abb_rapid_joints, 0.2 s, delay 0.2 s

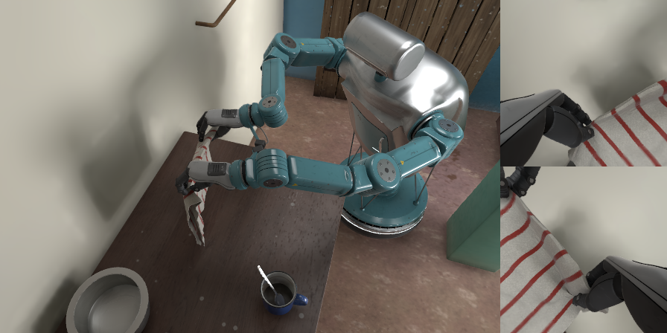R joints 141 -2 -104 64 -135 92 -87, 789 -58 191, 52 -29 -80, 68 -41 60, 0, tips 15 38 125, 22 51 126, 4 49 126. L joints 126 14 -61 35 80 -43 -9, 891 129 242, 52 -29 -80, -73 34 -60, 0, tips 16 -40 124, 22 -52 125, 4 -51 124. Torso joints 25. Camera 925 627 903, -23 -58 -78, -90 43 -5
T_ROB_R: MoveAbsJ [141.3,-1.5,-104.2,63.9,-135.1,91.6,-87.1], vmax, fine, tool0;
T_ROB_R: g_MoveTo 0.0;
T_ROB_R: Set_thumb [15.0,38.3,125.2];
T_ROB_R: Set_index [21.6,51.2,125.6];
T_ROB_R: Set_middle [3.9,48.7,126.4];
T_ROB_L: MoveAbsJ [126.4,14.4,-60.5,35.5,80.5,-42.8,-8.9], vmax, fine, tool0;
T_ROB_L: g_MoveTo 0.0;
T_ROB_L: Set_thumb [16.1,-39.6,123.6];
T_ROB_L: Set_index [21.9,-52.5,125.4];
T_ROB_L: Set_middle [4.0,-50.8,124.3];
Set_torso [24.9];

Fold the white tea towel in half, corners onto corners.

T_ROB_R: MoveAbsJ [141.6,-1.6,-104.1,65.4,-134.9,92.9,-86.2], vmax, fine, tool0;
T_ROB_R: g_MoveTo 0.4;
T_ROB_R: Set_thumb [16.5,55.3,119.4];
T_ROB_R: Set_index [20.3,41.6,121.6];
T_ROB_R: Set_middle [4.6,41.6,122.5];
T_ROB_L: MoveAbsJ [125.7,16.6,-61.1,39.7,79.3,-43.4,-5.9], vmax, fine, tool0;
T_ROB_L: Set_thumb [16.0,-49.5,120.3];
T_ROB_L: Set_index [20.7,-44.6,122.1];
T_ROB_L: Set_middle [4.4,-48.7,123.5];
